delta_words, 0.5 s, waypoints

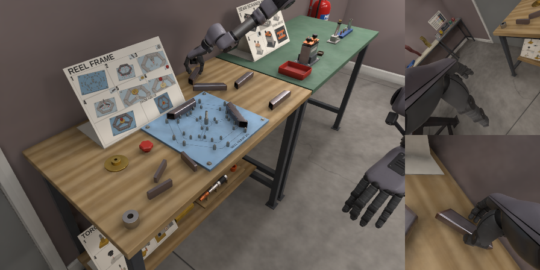R -35 660 1356, 0 100 0, -96 0 27, 37, tips 14 20 124, 23 72 126, 5 73 126, -11 40 66, -27 37 59. L 369 511 422, 0 100 0, 85 0 52, 96, tips 15 12 123, 26 -105 124, 5 -106 125, -16 -106 122, -40 -102 103. Base. Camera 1546, 0 62 79, 100 -1 0

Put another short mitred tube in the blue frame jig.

R down 7 tipaway 0 close 26t502518497i499488498m500488498r500500499l500500499 L right 0 B500500500
